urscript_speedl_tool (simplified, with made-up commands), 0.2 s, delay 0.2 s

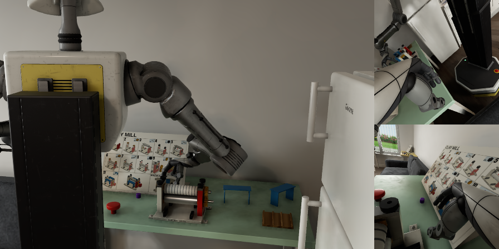R -78 620 1607, -43 88 -19, -65 -15 74, 56, tips 13 15 134, 26 87 135, 7 86 135, -11 44 71. L -613 574 1436, 0 100 0, -95 0 31, 36, tips 14 -25 134, 26 -77 136, 6 -77 135, -11 -43 71. Base. Camera 707, 0 21 98, 100 -1 0

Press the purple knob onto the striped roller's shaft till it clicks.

right: speedl(in_tool([0.069, 0.135, 0.078, 0.27, -0.49, -0.38]), a=5)
right: rq_move(118)
right: set_thumb([0.000, 0.000, 0.000])
right: set_index([0.000, 0.000, 0.000])
right: set_middle([0.000, 0.000, 0.000])
right: set_ring([0.000, 0.000, 0.000])
left: speedl(in_tool([0.000, 0.000, 0.000, 0.00, 0.00, 0.00]), a=5)
left: rq_move(167)
left: set_thumb([0.000, 0.000, 0.000])
left: set_index([0.000, 0.000, 0.000])
left: set_middle([0.000, 0.000, 0.000])
left: set_ring([0.000, 0.000, 0.000])
set_base([0.000, 0.000, 0.00])
